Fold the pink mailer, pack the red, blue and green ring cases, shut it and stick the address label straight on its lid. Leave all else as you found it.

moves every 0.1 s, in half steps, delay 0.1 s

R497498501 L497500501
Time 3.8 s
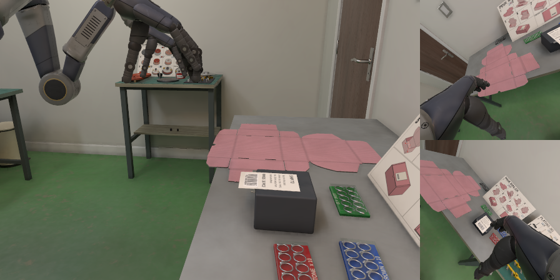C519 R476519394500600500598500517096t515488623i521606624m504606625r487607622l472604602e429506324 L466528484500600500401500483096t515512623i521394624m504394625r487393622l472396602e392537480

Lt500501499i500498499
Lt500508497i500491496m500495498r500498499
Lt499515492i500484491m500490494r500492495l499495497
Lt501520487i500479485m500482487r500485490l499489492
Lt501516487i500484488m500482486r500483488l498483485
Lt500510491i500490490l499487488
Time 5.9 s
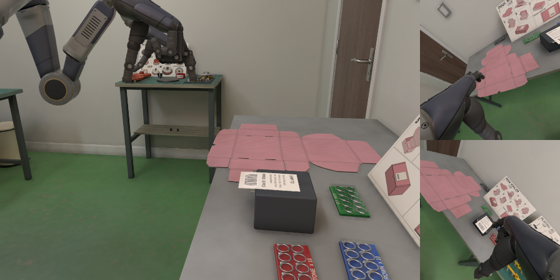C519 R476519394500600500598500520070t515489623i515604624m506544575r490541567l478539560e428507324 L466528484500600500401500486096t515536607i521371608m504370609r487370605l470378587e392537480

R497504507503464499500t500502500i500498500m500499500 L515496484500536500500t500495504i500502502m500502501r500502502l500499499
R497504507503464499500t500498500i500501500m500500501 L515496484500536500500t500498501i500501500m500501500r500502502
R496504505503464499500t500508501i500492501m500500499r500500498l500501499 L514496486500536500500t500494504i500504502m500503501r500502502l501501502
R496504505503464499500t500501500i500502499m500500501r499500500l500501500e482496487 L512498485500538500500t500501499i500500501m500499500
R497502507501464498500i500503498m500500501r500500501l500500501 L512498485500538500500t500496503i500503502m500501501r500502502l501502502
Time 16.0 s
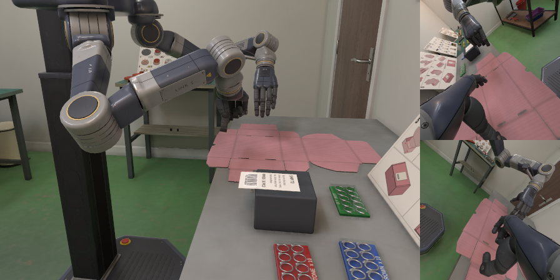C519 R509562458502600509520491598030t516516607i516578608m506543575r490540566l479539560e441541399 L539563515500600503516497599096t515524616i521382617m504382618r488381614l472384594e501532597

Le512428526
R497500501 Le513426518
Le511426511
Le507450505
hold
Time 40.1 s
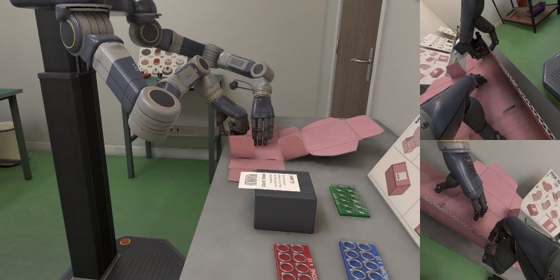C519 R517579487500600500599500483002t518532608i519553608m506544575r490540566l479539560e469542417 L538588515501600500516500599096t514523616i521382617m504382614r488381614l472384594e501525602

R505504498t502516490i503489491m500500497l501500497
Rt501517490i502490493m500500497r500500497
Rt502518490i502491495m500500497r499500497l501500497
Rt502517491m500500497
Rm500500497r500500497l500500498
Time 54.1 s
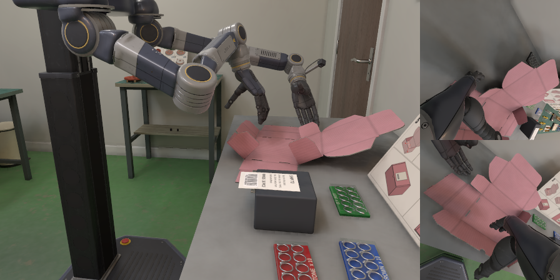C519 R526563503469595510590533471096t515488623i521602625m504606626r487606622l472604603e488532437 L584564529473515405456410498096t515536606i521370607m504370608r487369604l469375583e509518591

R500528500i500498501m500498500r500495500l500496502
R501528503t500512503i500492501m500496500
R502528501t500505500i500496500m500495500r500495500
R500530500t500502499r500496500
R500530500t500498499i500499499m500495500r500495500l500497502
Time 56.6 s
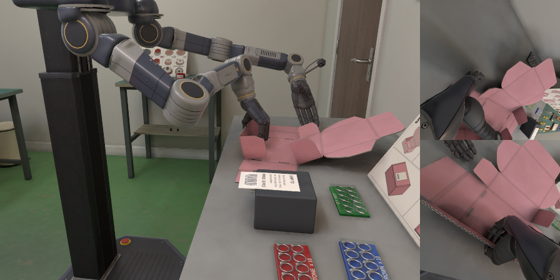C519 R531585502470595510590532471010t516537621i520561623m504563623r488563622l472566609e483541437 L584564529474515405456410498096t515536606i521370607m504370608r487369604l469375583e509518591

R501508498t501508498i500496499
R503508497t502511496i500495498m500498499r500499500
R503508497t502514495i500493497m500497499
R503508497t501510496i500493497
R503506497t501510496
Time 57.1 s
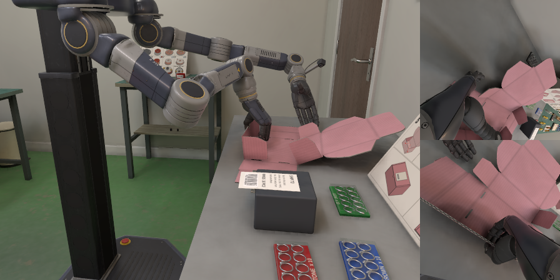C519 R532585502470595510590532471003t516541620i521557623m504560623r488561621l473563609e483541438 L584564529473515405456410498096t515536606i521370607m504370608r487369604l469375583e509518591

R503506497t501513495i500491498m500497500r500497500l500497500
R503506497t501514495m500497500
R503506497t501515495i499491498m500497500r500497500l500496500
Rt502517494i499491498m500497500r500497500l500497500 L498500499
R501508496t502518492i499491497m500496499r500497500l500497500
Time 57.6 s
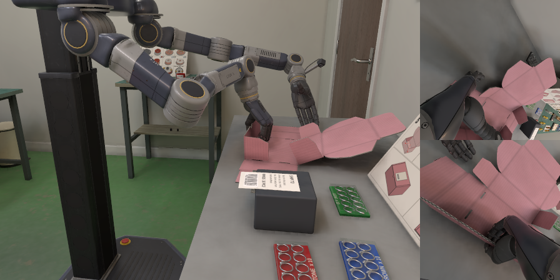C519 R533586502470595510590532471000t516540621i521555623m504556623r488558621l473560609e483540438 L584564529474515405456410498096t515536606i521370607m504370608r487369604l469375583e509518591

R501508496t502519492i500490497m500496499r500497500l500497500
R501508496
hold
Rt502521491
hold
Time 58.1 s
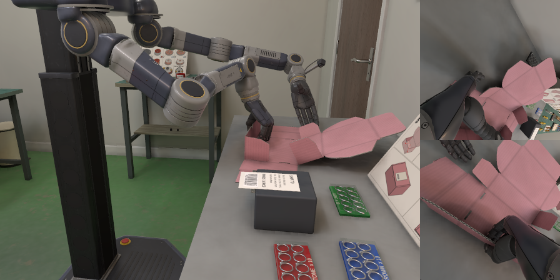C519 R534586502470595510590532471000t516539622i521553623m504554623r488555622l473556609e483540438 L584564529474515405456410498096t515536606i521370607m504370608r487369604l469375583e509518591

hold
R488506498500498504500
R477502500500494506500e497500492
R465504502500492506500r500496498e495502490
R458504503500492504500
R456504505500492504500
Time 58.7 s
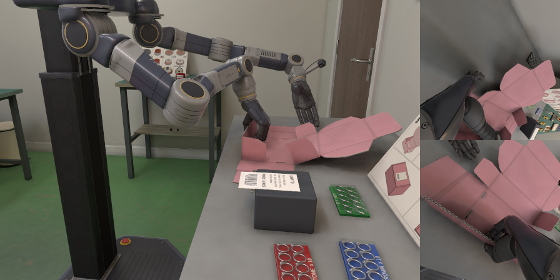C519 R530585502468594509591534475000t516540622i521554624m504555623r487554622l473556609e483540436 L585564529473515405457410498096t515536606i521370607m504370608r487369604l469375583e509518591

R460506504500490504500
R471512504
R482520502500496504500
R485522501i499489496m500496499
hold
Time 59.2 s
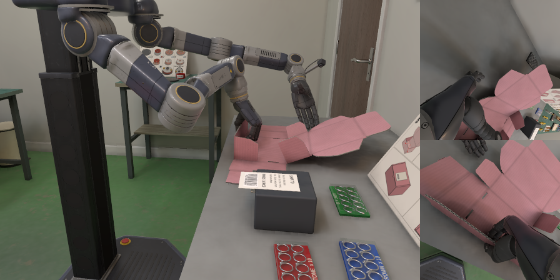C519 R524586503467594508592534480000t516540622i521554624m504555623r487553621l473556609e481543435 L584564529474515405456410498096t515536606i521370607m504370608r487369604l469375583e509518591

hold
L482508480500514496500
L466516459502526490500
L465512429501526492500
L466502408500520494500e511496466
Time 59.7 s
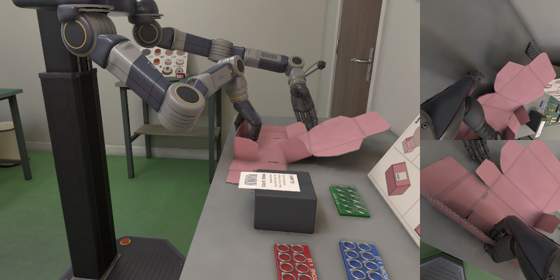C519 R524586503467594508592534480000t516540622i520553624m504554623r487553621l473556609e480543435 L580566523463516409453412503096t515536606i521370607m504370608r487369604l469375583e509519589

L460500419500516487500
L455500449501514479500
L449500483500512472500
L444502502499510468500l500500501
L443506510500510466500i500501501
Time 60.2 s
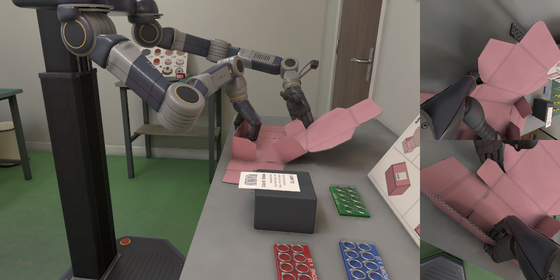C519 R524586503467594508592534480000t516540622i520553623m504554623r487552620l473556609e480543435 L567567509454525415438422511096t515536606i521370606m504370608r487369604l469374583e508520593

L445508511501510464500e459510564
L449510511501508464500e460508555
L452512510498506465500
L456512509498506465500
L459512508498504465500
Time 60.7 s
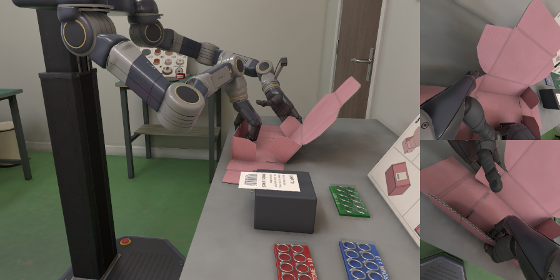C519 R524586503467594508592534480000t516540622i520553623m504554623r487552620l473556609e480543435 L555570512458539418418445516096t515536606i522369606m504370608r487369604l469376585e496524610

L459514508496504464500
L459514506497502467500i498504503e453528527
L473508503499502480500e473514515
L488504498i498506504m501501501
Li499507505
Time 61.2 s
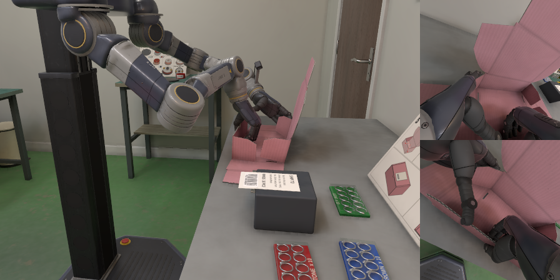C519 R523586503467594508592534480000t516539622i520552623m504553623r487552620l473556609e480543435 L547573515470548418405473519096t515536606i521367604m503368607r487369604l469376585e484530619

hold
L493502495500502500500i499508506m501502502
L485506494498504493500
L478514490497508486500i500508506
L480522484497508480500i500509505m501503501
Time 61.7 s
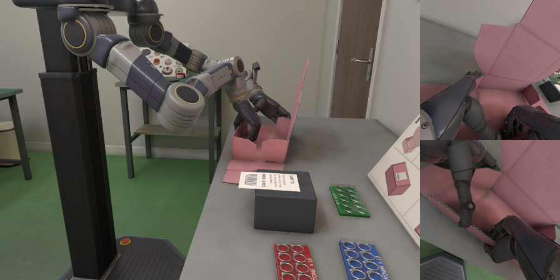C519 R523586503466594508592535480000t516539622i520552623m504553623r487552620l473556609e480543435 L546574515472549417404478520096t515536606i520368606m504368608r487369604l469376585e482532619

L486526482497508480500i500509506
L489522483498508489500
Li502508505
L489518485501506496500t492499501
Lt491499501i503507505m501501501
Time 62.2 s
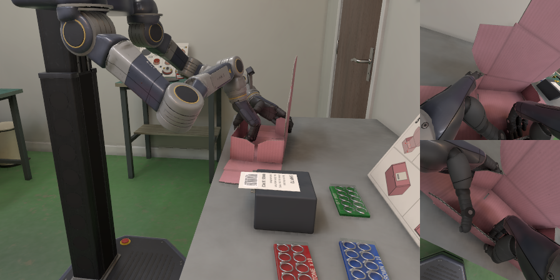C519 R523586503466594508592535480000t516539622i520552623m504553623r488551620l473556609e480543435 L545576514474549417403488523096t524538605i520371607m504370608r487369604l469376585e478540617

Lt489498501
Lt487498501
R494516500 Lt486498501
R494506500 L490522488t485497501i502505503m500501500
R494496500t502516494i500494497 L490526488t484497501
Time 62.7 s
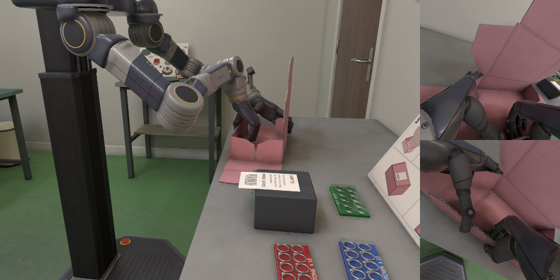C519 R523586503466594508592535480000t516539622i520552623m504553623r488551620l473556609e480543435 L545576514473549417404488523096t524538605i521372608m505370609r487369604l469376585e478540617

R494494498t500504499i500497499m500499500 L489526489t483497502i501504503
R496494499t500498500i500499499m500500499r500501500l500501500 Lt481496502i500503502
R498494499t499497500i500500499m500501499r500502500l500502500 Lt480496502m499500500
R498494499500500500500t499500500i500498499m500499499r500501500l500501500 Lt480496502i498502501
R499494497t500499500i500499499m500501500r500501500l500502500
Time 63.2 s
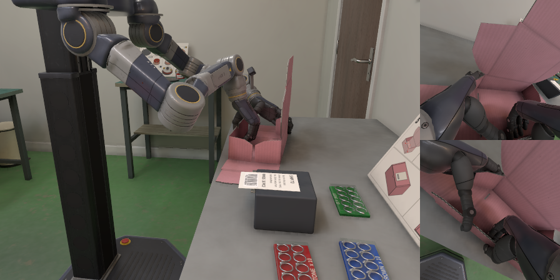C519 R522585503465593507591536480003t516537622i521556624m504554623r488553620l473557609e481543435 L545577514472549417404486524096t524538605i523372608m505370608r487369604l469376585e478539617

R499492497t500495500i500504500m500507501r500507500l500507500 Lt480495503m499500500
R499486497t500493501i500508501m500510501r500511501l499510500 Li497502502
R501478498t499493501i500509501m500508501l500509500 Li497502501
R501458498t499494501i500508501m500507501r500509501l500507500e515476499
R499442497499502497500t500494501i500506501m500506501r500507501l501506500 Li498502501
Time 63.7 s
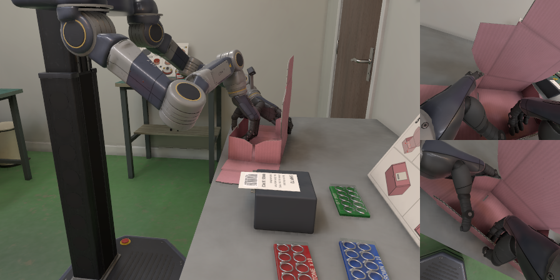C519 R522580503465593507591536480019t515530623i521564625m504564624r488563621l472567609e481541435 L545577514472549418404486525096t524538605i521371607m504370608r487369604l469376585e479539617

R496438494497506486500t500495501i500504501r500506500 Lm500500501
R493444489494508476500t500495500i500504500m500504500r500505500l500504500 Lt480495503
R491450479493502472500t500496500i500503500m500503500l500503500
R490460470495494473500t500496500i500504500m500504500r500503500l500503500 Lm500501500
R490474458499482480500r500502500l500502500e477492447
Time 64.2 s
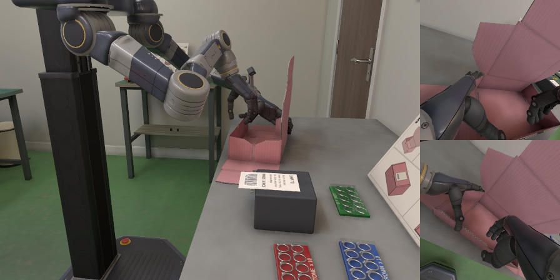C519 R521565500483598504596517477033t515523624i521571625m504571625r487572621l473574609e484535433 L545577514472549418404486525096t524538605i521370607m504369608r487369604l469376585e479539617

R489488451500470489500t500497500i500503500m500503500r500503500l500503500e464494431
R489492449500464494500 Lt480494504m501501500
R489492449500464496500t500497500i500503500m500503500r500503500l500503500
R487492448500464494500
R487492450502464494500t500497500i500503500m500502500r500502500l500503500
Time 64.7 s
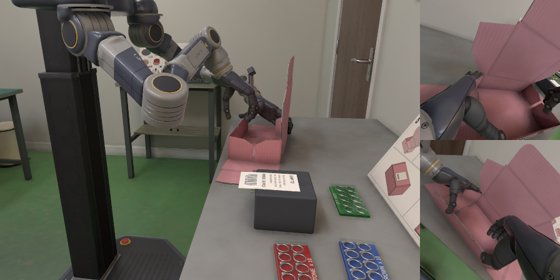C519 R519561486493600500600507506042t515519624i521575625m504576625r487576621l472578609e474535416 L545577514471549418404486525096t524538605i521370607m504369608r487369604l469376585e479539617

R487492448502466494500l500502500
R489492449500466494500t500497500i500502500m500502500r500503500l500502500
R491496450500464496500r500502500e435498458
R491498450501464496500t500498500i500502500m500503500r500503500l500502500e433496462
R496500449504466495500 Lm500501501r500501500
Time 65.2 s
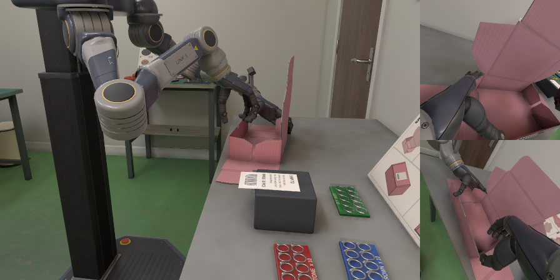C519 R516559473498600499592502539048t515515624i521578625m504578625r487579621l472581609e455536402 L545577514471549418404486525096t524538606i521370607m504369608r487369604l469376585e479540617

R498504448502464494500t500498500i500503500m500502500r500502500l500502500
R503508448501464496500i500502500
R506510449503464497500t500497500i500502500m500502500r500502500l500502500 Lt480494504i499502502
R506512449503464497500 Lr500499500
R506514449503464499500t501498500i500502500m500502500r500502500l500502500
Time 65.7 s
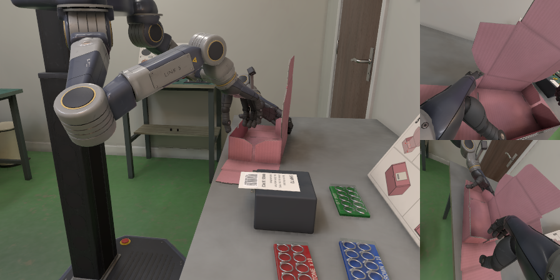C519 R517561459502600503574497568054t514512624i521581625m504581625r487582621l472584609e440537397 L545577514471549418404486525096t524537606i521370607m504369608r487370604l469376585e479540617

R506514449503464499500
R508512450503464497500t500498500i500502500m500502500r500502500l500502500e497494497
R506514451503464497500t500498500e503492497
R506514449501464496500t500498500i500502500m500502500r500502500l500502500e511492498 Li499503501
R506512449501464496500 Lt479493504
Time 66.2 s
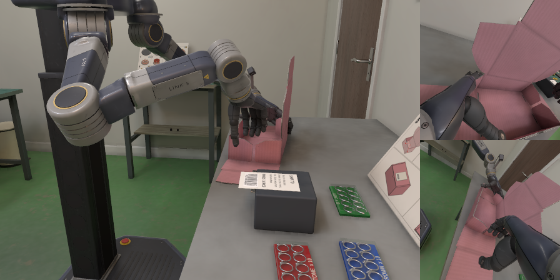C519 R518565445502600507546493588059t515510624i521584625m503584625r487584621l472587609e437537396 L545577514472549418404486525096t524537606i521370607m504369608r487369604l469376585e478539617

R506512455503468499500t500499500
R505508476503482499500
R501502492
Lm500502500
Lr500501500
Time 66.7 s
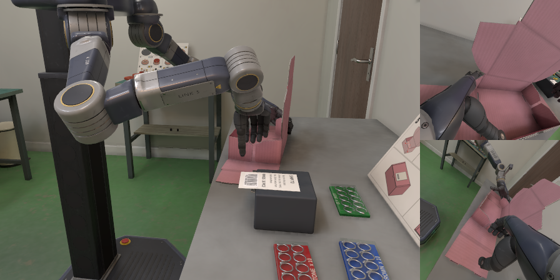C519 R520567438503600509529491595061t515509624i521585625m503585625r487585621l472588609e441536396 L545577513471549418404486525096t524537606i521371607m504369608r487369604l469376585e479539617

hold
Rt500497501i499504501m501494498r500498500
Rt500490501i498511501m501475487r500483495l502491501 Li500502502
Rt500484500i496516499m501464470r502460475l505465493 Lm500501501
Rt500484498i495514498m502469456r502460456l507452471
R500500500t500489498i496509498m501485466r505477455l505465454
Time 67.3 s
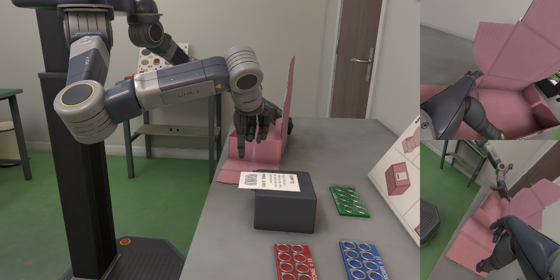C519 R520566438503600509530491595066t515495625i518599626m505552602r486553605l473561607e441535396 L545577513471549418404486525096t524538606i521370607m504370608r487370604l469376585e479539617

Ri498504499m501496486r502494475l504489462 Lr500499500
Rm501499494r500499492l500501480
Rr500500495l501500495 Lm500501501
R498502499t500502501i500498501m500500497l500501497 Lt479492505
R499508497i500499500l500500499
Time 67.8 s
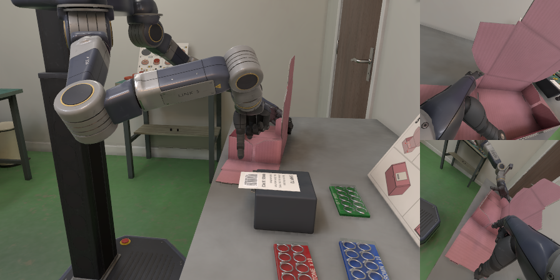C519 R520566438503600509530491595071t515488623i515604624m507543575r490540568l479538561e441535396 L545577513471549418404486525096t524537606i521370607m504369608r487369604l469376585e479539617

R498512495t500505501l500501499
R496514494t500510502i500495501m500500499r500500499l500500499
R495514496t500504501i500496501m500500499
R497514497t500505501i500492502
R498514495t500502499i500497500m500500501
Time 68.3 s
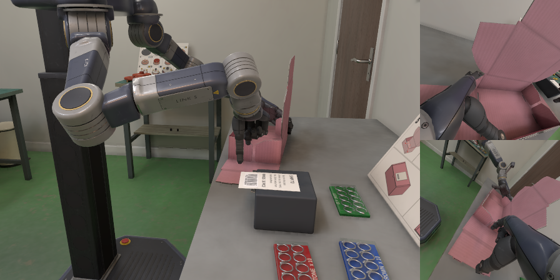C519 R519570437503600509530491595060t515496625i515599625m506543574r490540566l479539559e440537397 L545577513471549418404486525096t524537606i521370607m504369608r487369604l469376585e479539617

R496514494t500506501i500493501m500500499
R496514494t500500499i500499499m500500501r500500501
R498514495t500503500i500497500m500501500 Lm500502501
R498514495t500511501i500490501m500500498r500501498l500501498
R496516494t500503500i500498500m500500501r499500500l501500500
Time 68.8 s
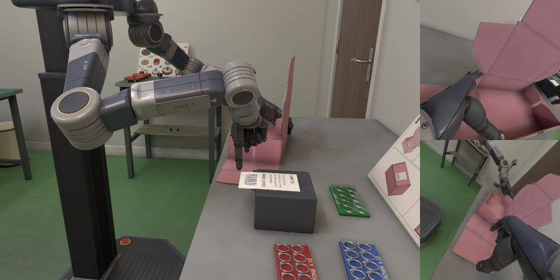C519 R518574436503600509530491595052t515501625i515592626m506544574r490540566l479539559e438539397 L545577513471549418404486525096t524537606i521370607m504370608r487369604l469376585e479539617

R495516496t500504500i500495500m500499500r500500499l501500500e494500498
R497514497500502500500t500497499i500503498m500500501r500500501l500500501
R498512495t500499497i500499494l500500501 Li499503502
R496514494t500501494i500499492
R496514494t500504492i500497492
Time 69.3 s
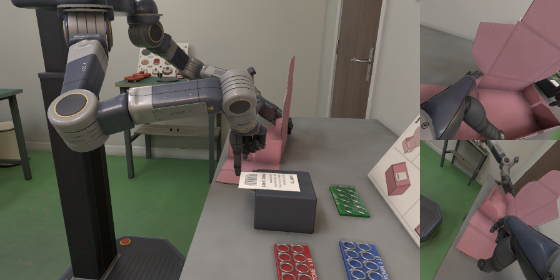C519 R517578435503600509530491595045t515505623i515586622m506544574r490540566l479539559e436540398 L545577513471549418404486525096t524537606i521370607m504370608r487369604l469376585e479539617

R498514495t500503493i500497493 Lm499502501
R497516497t500505491i500496493
R497518497t500505497i500497500
R496520494t500510498i501492499m500500497r500500498l500500498
R496526494t500504497i500498498m500500501r500499500l501500500
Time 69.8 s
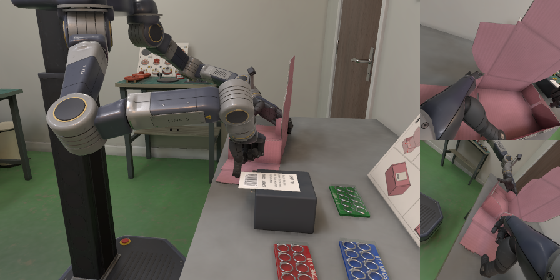C519 R516582434503600509530491595034t515513613i515581614m506544574r490540566l479539560e435542399 L545577513472549418404486525096t524537606i521370607m504370608r487369604l469376585e479540617

R497532497t500506498i501494497m500500499r500500499l500500499 Lm500501500
R500536500t500511497i501490496m500500497r500500497l500500498 Lt479491505
R502536505t500498501i500501500m500500501r500500501l500500501 Li499502501
R503522514t501503497i501497495m500500499r500501500l500500499
R505512521t500492498i500507498m500500503r500500502l500500502e506500502 Lm501501501
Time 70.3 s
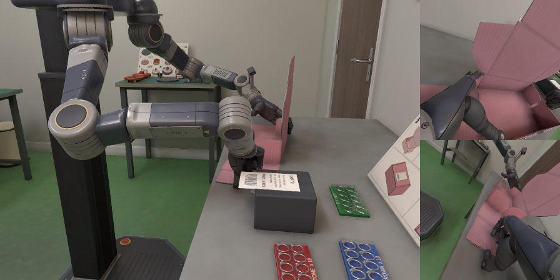C519 R516590433503600509531491595022t515521609i516573610m506543573r490540565l479539558e434546401 L545577513472549418404486525096t524537605i521370607m504370608r487369604l469376585e479539617

R504512517t500494497 Li500503502r500501500
R502508511502500501500i499506500
Rt500498499 Lt479491506m500502501
Rt501499499 Lm500502501
R502506507
R500498504509500499500t502500498
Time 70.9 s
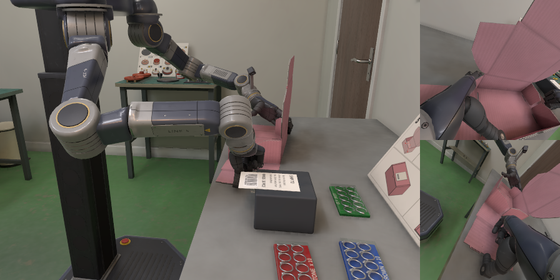C519 R517590435503600508531492595032t515514607i516578607m506543574r490540566l478539560e435545401 L544577513471549418404486525096t524537606i521370607m504369608r487370604l469376585e479539617

R500486504517500496500t501501498
R500474506524498492500
R500464511530498490500t500502498
R501462513534500489500 Lr500499500
R503460516536500490500
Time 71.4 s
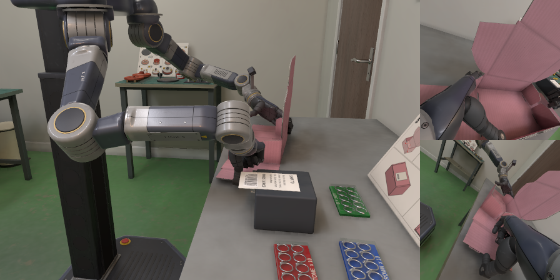C519 R517585435508597523530476592033t516513608i516578607m506543574r490540566l478539560e433547402 L545577513471549418404486525096t524537606i521370607m504370608r487370604l469376585e479539617

R505458521536498490500t500503497
R505454526534498489500t500503497e502512511
R508448531529500492500e502510507 Lr500500501
R509442538522500493500e506508507
R513440550512498496500e511502504 Lt478491505
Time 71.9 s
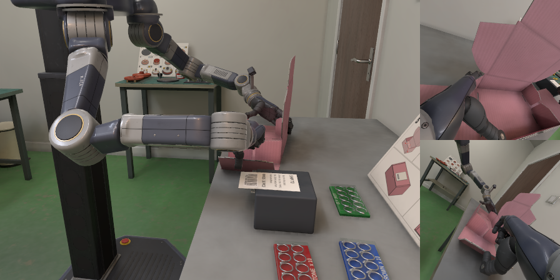C519 R519572441517585551527447580028t516518606i516578607m506543574r490540566l478539560e433551405 L545577513471549418404486525096t524537606i521370607m504370608r487368604l469376585e479540617

R518444560t500498499e519494501 Lr500501500
R521454568500500500500t499497499e524492498 Li500502502
R524464573496500500500t499497500e529490498
R524478573493500502500e532490499
R522490572492500503500t500497499e533492502
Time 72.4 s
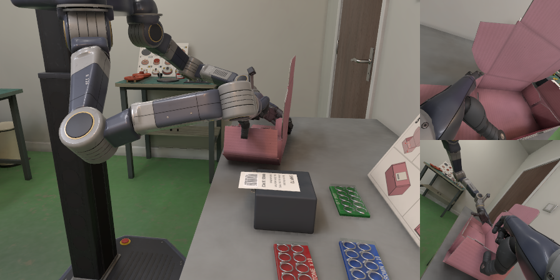C519 R524558457517583553525444579029t516517606i516578607m506543574r490540566l478539560e438549405 L545577513472549418404486525096t524537606i521369607m504369608r487369605l469376585e479539617

R521500568492500503500e534494506 Li500504503
R519508563491500501500t500498499e533494508 Lm500502501
R517516558491502501500t500498499e531494508 Li500504502
R516522553490502503500
R515526546490500503500
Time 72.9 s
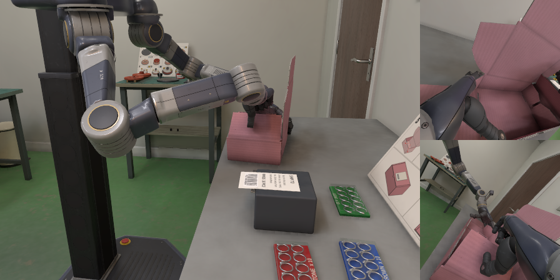C519 R529559475515588546527452584030t516516607i516578607m506544574r490540566l478539560e448547406 L545577513472549418404486524096t524537606i521370607m504370608r487369605l469376585e479539617

R513530539490500503500t500498499
R510534531488500504500 Li499502502
R507534522486500503500
R506532513486500503500
R501520503490500503500 Lt478490506
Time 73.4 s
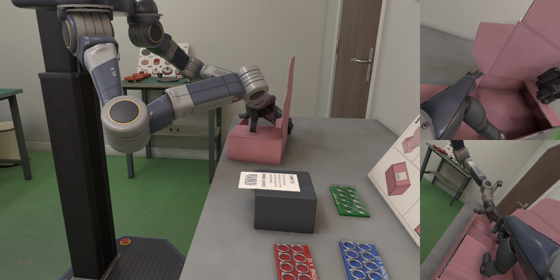C519 R533567485511593535528463589030t516515607i516578607m506544574r490540566l478539560e456545409 L545577513472549418404486524096t524537606i521370607m504370608r487369605l469376585e479539617

R492478476502500501500e489490485
R483440449514500497500t501499499e467492475
R477430430520500493500e452502475
R474440422520500493500e449508481 Li499503501m500501500
R471452412519500494500e447512487
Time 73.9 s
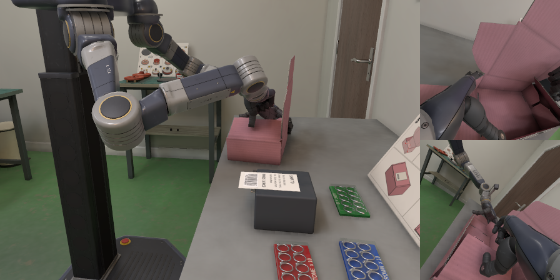C519 R530559476513592538528460587030t516515607i516578607m506544574r490540566l478539560e451543405 L545577513472549418404486524096t524537606i521370607m504370608r487369605l469376585e479539617

R469466405519500494500t500500499i500499500e448512491
R468484403519500494500t499500500e451514494
R466504402517498496500t499501500e456516498
R467536413517498496500t500503500i501497500m500500499l500500499e460524509 Li500502502
R470554431515500495500t500501500i500499500m500500499l501500500e467528515
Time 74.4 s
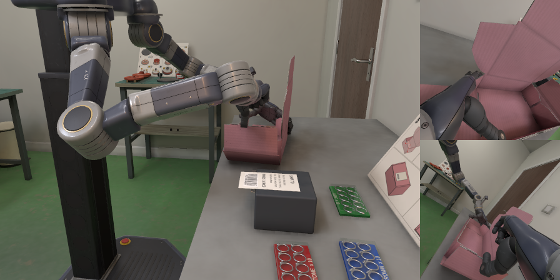C519 R522552452518583553526444579030t516516607i516578607m506544574r490540566l478539560e437547402 L545577513471549418404486525096t524537606i521371607m504370608r487369605l469376585e479539617

R483538461510500497500t500503499i500497499l501500499 Lm500501501r501499499
Rt500500499i499501500m500500501l500500501
Rm500500501
Rt500499500
Lr500501500
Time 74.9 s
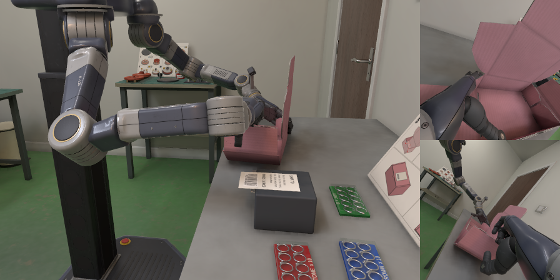C519 R518559443519578559524438575027t516518606i516576607m506543574r490540566l479539560e432551405 L545577513472549418404486525096t524537606i521370607m504370608r488368604l469376585e479539617

Lr499501501
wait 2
R505544508 L489524494
R510578523
R516554549e511520521 L489524496
R523512570i500499500e517508513
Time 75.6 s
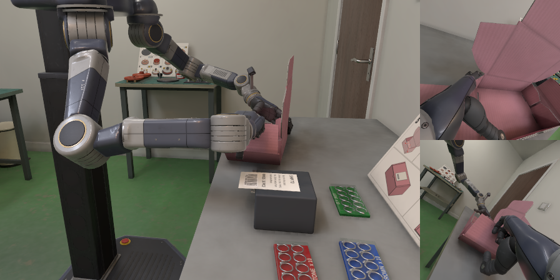C519 R520570446519578559525438574027t516518606i516577607m506543574r490540566l478539560e433554408 L544577513472549418404486525096t524537606i521370607m504369608r487369605l469376585e479539617

R522498577497500501500 L489524496
R522500572495500502500
R519508563490500503500 Lt477490505m499502501l500499499
R516518553484500503500l500500499 Li499503502m499503501
R509524533476500506500e521482489
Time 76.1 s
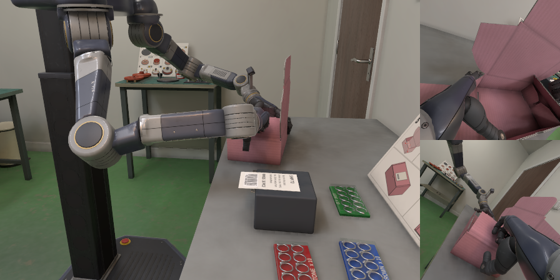C519 R526571465517582554525443578027t516518606i516576607m506544574r490540566l478539560e438556411 L544577514472549418404486525096t524537606i521370607m504369608r487369605l469375584e478539617

R505524515469500510500t500502500i500498501
R500520504466500511500t500503500i500498500m500500499l501500500
R499516502466500511500t501505499i501495499m500500497r500500498l501501498 Lm500503502
R500516500463500512500t500503499i500498500m500500497r500500497 Li499504502
R498516499463500512500t500501500m500500498l500500498 Lm500504502
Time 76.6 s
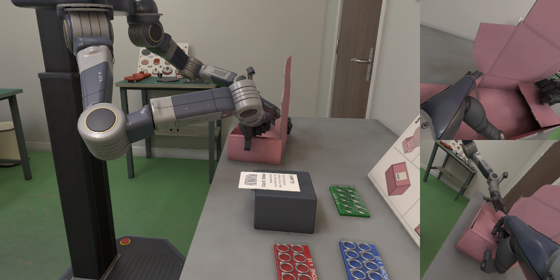C519 R527576468509596528529470591022t516522606i517573606m506544572r490540565l479540558e445548406 L544577514472549418404486525096t523537606i521370607m504369608r487369605l469375583e478539617

R498514495466500511500m500500499r500501498l500500498e534458483
R497514492469500510500e535456486
R497514492468500511500m500499501 Li499504503m500504502
R497514492468500511500
R496516494468502511500t500501500i500497501 Lt477489506
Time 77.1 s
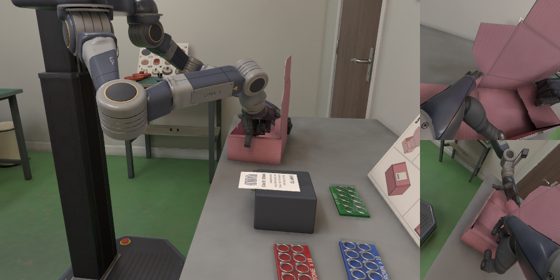C519 R526577467500600497530503595021t516522606i517572606m506544568r490541562l479540556e456536402 L544577514472549418404486525096t524537606i521370606m504369608r487369605l469375583e478539617

R494520493465502513500t501503500
R494522493470500510500i500497501 Lm500505502
R494522493478500509500t501503499i500497500m500500504
R497516492487500506500t500503499
R497510490492500503500i500498500m500500503
